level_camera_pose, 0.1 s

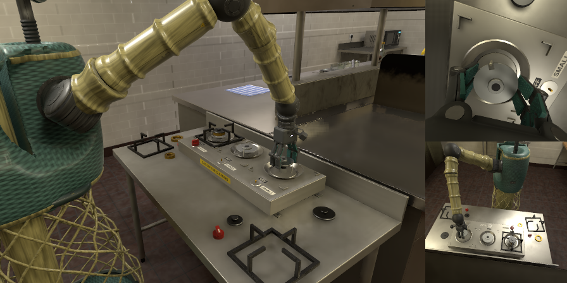R 268 529 1045, 0 100 0, -85 0 -53, 78. Base. Camera 1475, -1 38 92, 100 3 0
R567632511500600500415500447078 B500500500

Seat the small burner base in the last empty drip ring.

R567633511500600500416500445068
